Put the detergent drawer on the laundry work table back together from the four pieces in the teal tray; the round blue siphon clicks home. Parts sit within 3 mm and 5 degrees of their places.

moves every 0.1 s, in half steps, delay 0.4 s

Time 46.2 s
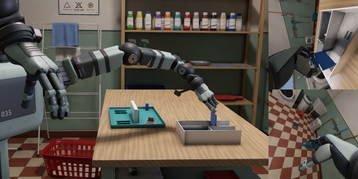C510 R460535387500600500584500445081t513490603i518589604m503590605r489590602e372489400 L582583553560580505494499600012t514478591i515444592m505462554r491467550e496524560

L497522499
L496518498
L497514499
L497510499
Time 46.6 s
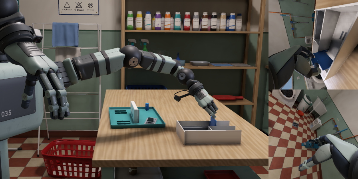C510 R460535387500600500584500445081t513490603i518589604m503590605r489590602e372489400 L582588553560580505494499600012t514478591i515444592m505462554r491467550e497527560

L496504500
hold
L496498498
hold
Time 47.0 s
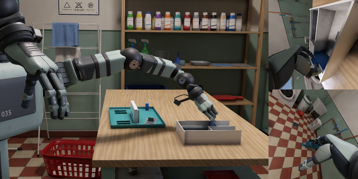C510 R460535387500600500584500445081t513490603i518589604m503590605r489590602e372489400 L582592553560580505494499600012t514478591i515444592m505462554r491467550e497530560

hold
Lt500498499i500503499r500500501
Lt500499500i500501500r500500501
Lt500501500i500499500r500500499
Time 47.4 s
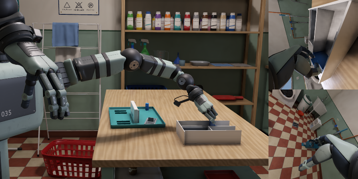C510 R460535387500600500584500445081t513490603i518589604m503590605r489590602e372489400 L582592553560580505494499600012t514478591i515444592m505462554r491467550e497530560

Lr500500499
Lt500502500i500498500
Lt500504500i500496500m500501503r500500503
Lt500504500i499495500m500500505r500500504
Lm500500505r500500504
Lm500500505r500500503
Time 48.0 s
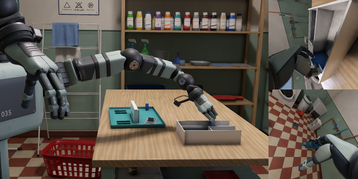C510 R460535387500600500584500445081t513490603i518589604m503590605r489590602e372489400 L582592553560580505494499600013t514479591i515443592m505462554r491467550e497530560

hold
L497496499
L497490499m500500501
L496482500
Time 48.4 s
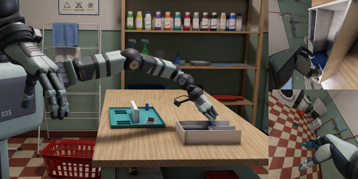C510 R460535387500600500584500445081t513490603i518589604m503590605r489590602e372489400 L582592553560580505494499600020t514483591i514439592m505463559r491467554e497530560

L494474499
L494470499
L497472499
L497480499
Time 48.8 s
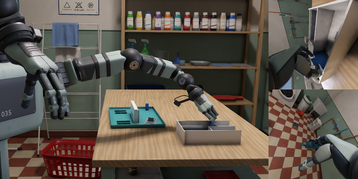C510 R460535387500600500584500445081t513490603i518589604m503590605r489590602e372489400 L582591553560579505494499600020t514483591i514438592m505463562r491467555e497529560

L497488499
hold
hold
hold
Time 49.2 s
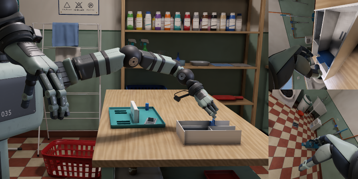C510 R460535387500600500584500445081t513490603i518589604m503590605r489590602e372489400 L582586553560580505494499600020t514483591i514438592m505463562r491467555e496526560

Lt500501501i500499502
Lt501504506i499493508
Lt500514512i498483512
Lt500522512i499479510
Lt500523507i500484505
Lt499515501i501489500
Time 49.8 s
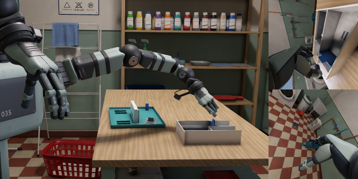C510 R460535387500600500584500445081t513490603i518589604m503590605r489590602e372489400 L582585553560580505494499600022t514484592i513436595m505463562r491467555e496526560

hold
hold
hold
L487478513501490502500t499496501i500503501
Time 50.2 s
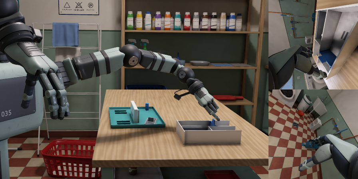C510 R460535387500600500584500445081t513490603i518589604m503590605r489590602e372489400 L582585553560580505494499600058t514509604i512413604m505463562r491467555e496526560

L477460531500480507500t500492501i500507501
L463458554498466511500t500489501i500510501
L450470579497452514500t500489500i500510500
L444478587494446513500t500489500i500510500
L445486589492444514500t500489500i500510500
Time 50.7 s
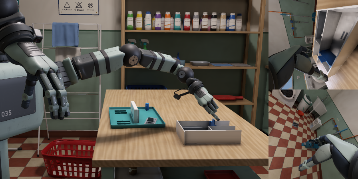C510 R461535387500600500584500445081t513490603i518589604m503590605r489590602e372489400 L580583555559580508489499599058t513508604i513412604m505463562r491467555e495519558

L448494590491444515500t500489500i500511500
L450498589490446514500t500488500i500511500
L448500590487444513500t500497500i500505500
L446502591486444511500t501481496i502520496m500500498r500499499
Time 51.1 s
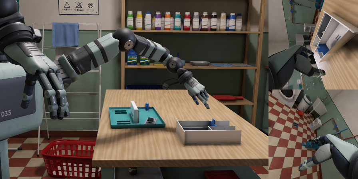C510 R460535387500600500584500445081t513490603i518589604m503590605r489590602e372489400 L570577572545586523455499589038t513495605i513426605m505463562r491467555e489506555

L446504591486446509500t500503500i500501500m500500501r500499501
L445506589485446507500t499501500i499501500m500500501
L446506591484446505500t499502501i499498501
L446508591484446505500t501479494i502520494m500500498r500500499
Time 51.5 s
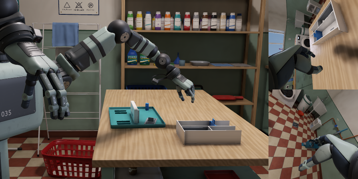C510 R460535387500600500584500445081t513490603i518589604m503590605r489590602e372489400 L558577592524592530422499563022t513484605i513437605m505463562r491467555e484501559

L446510591483446503500t500499500i500499501m499500500r500501500
L446512591484444501500
L444514592483446499500i499488503m500500501
L446514591483446496500t500505501e490524540
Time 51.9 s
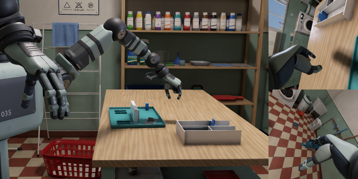C510 R460535387500600500584500445081t513490603i518589604m503590605r489590602e372489400 L546579612507597525404500526016t513481604i513442605m505463562r491466556e480500566

L445518589483446496500e495530536
L446520586485448495500e497536537
L454520574489456493500e501538532
L464520556492466495500e502532525
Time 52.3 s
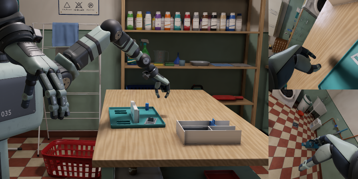C510 R460535387500600500584500445081t513490603i518589604m503590605r489590602e372489400 L535582632498599513401500485015t513480604i513441605m505463562r491467556e476504576

L477516536495478496500e497520518
L486512519498488497500
L493506507
hold
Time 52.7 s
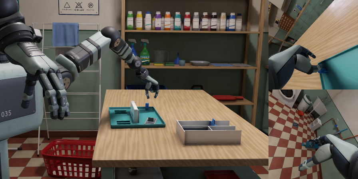C510 R460535387500600500584500445081t513490603i518589604m503590605r489590602e372489400 L525587650499600502413500451017t513481604i513440605m505463562r491467556e476511583

L497498499500500500500
hold
hold
hold
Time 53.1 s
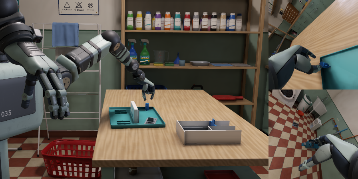C510 R460535387500600500584500445081t513490603i518589604m503590605r489590602e372489400 L522590653500600500417500444017t513481604i513440605m505463562r491467556e475513585

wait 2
L493510497500506500500e507514503
L490524495500512500500e509524506
L491526496500510500500e505522508
L497520499
L497514499
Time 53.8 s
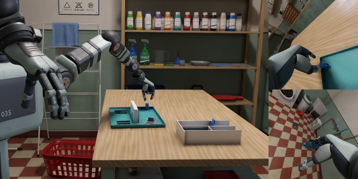C510 R460535387500600500584500445081t513490603i518589604m503590605r489590602e372489400 L522591653500600500416500445017t513481604i513440605m505463562r491467556e476514585

L497508499
hold
hold
L497498499
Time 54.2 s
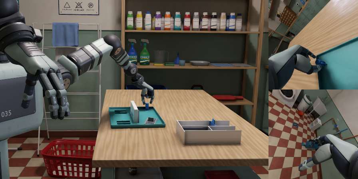C510 R460535387500600500584500445081t513490603i518589604m503590605r489590602e372490400 L521596653500600500414500449017t513481604i513440605m505463562r491467556e477517586

hold
Lt500498500i500502500
Lt500495500i500505500
Lt500495500i500505500
Lt500495500i500506500
Lt500496500i500506500
Lt500496500i500506500
Lt500500499i500502500
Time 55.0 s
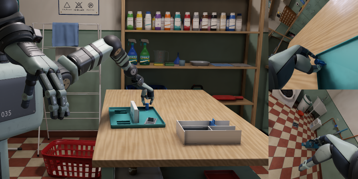C510 R460535387500600500584500445081t513490603i518589604m503590605r489590602e372490400 L521596653500600500414500449013t513479604i513443606m505463562r491467556e477517586

Lt500495499i501505498m500500499r500499499
Lt500493498i501507497m500500497r500500497
hold
Lt501492498i501507498m500500497r500500498
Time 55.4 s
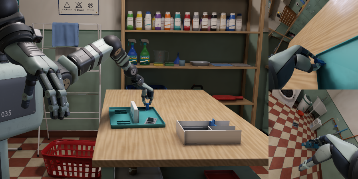C510 R460535387500600500584500445081t513490603i518589604m503590605r489590602e372490400 L521596653500600500414500449007t513475605i513448606m505463562r491467556e477517586

Lm500500497r500500498
Lr500500498
hold
L497490499m500500497r500500498
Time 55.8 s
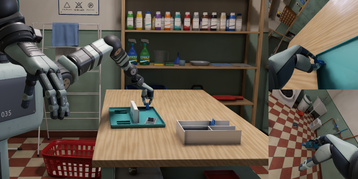C510 R460535387500600500584500445081t513490603i518589604m503590605r489590602e372490400 L521596653500600500414500449006t512475604i513449605m505463560r491467553e477517586

L497482499
L497474499
L497468499r500499499
L497472499
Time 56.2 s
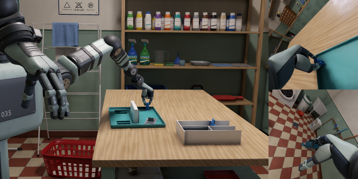C510 R460535387500600500584500445081t513490603i518589604m503590605r489590602e372490400 L521596653500600500414500449006t512475604i513449605m505463557r491466551e477517586

L497478499
L497484499r500499499
hold
L497496499
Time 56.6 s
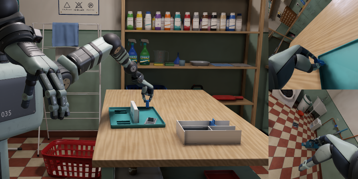C510 R460535387500600500584500445081t513490603i518589604m503590605r489590602e372490400 L521591653500600500414500449006t512475604i513449605m506463555r491466549e476514585

hold
hold
hold
Lt502492498i501506498r500501501
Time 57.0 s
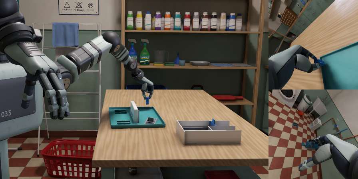C510 R460535387500600500584500445081t513490603i518589604m503590605r489590602e372490400 L521588653500600500414500449006t512475604i513449605m506463555r491465548e476514585

hold
hold
Lr500501501
hold
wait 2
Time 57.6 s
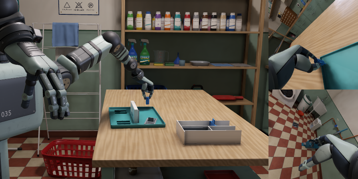C510 R460535387500600500584500445081t513490603i518589604m503590605r489590602e372490400 L521588653500600500414500449006t513475604i513449605m506463555r491466549e476514585

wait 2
L505486478500506500500
L517472452500514500500
L528468425500522500500
L536472407500528500500
L539478397498530501500
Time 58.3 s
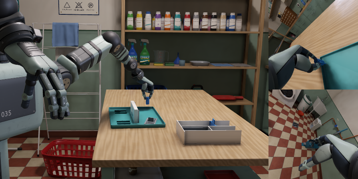C510 R460535387500600500584500445081t513490603i518589604m503590605r489590602e372490400 L522588651500600500413500450006t513475604i513449605m506463555r491466550e476513584

L539482397498530501500
L539484397498530501500
L539484397500530500500
L538484396500530500500
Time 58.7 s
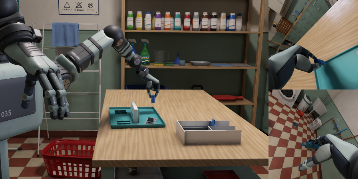C510 R460536387500600500584500445081t513490603i518589604m503590605r489590602e372490400 L529582632500600500405499468006t513475604i513449605m506463555r491466550e480506572

L536486397498530501500
L539488397498530501500
L540490399500530500500
L539492397500530500500
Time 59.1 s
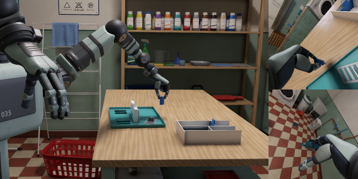C510 R460535387500600500584500445081t513490603i518589604m503590605r489590602e372489400 L538579609499600500400499490006t513475604i513449605m506463555r491466550e483501560

L538492396500532500500
L538492396500532500500e513508456
L539494397500530500500e514512458
L541498396498530501500e514514465
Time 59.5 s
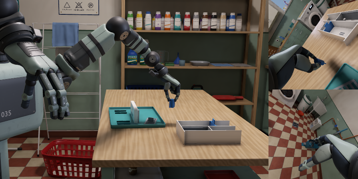C510 R460535387500600500584500445081t513490603i518589604m503590605r489590602e372489400 L547578587498600500401498513006t513475604i513449605m506463555r491466550e485500549

L539498397498530501500
L539502397500530500500
L539506400500530500500
L532510416500524500500
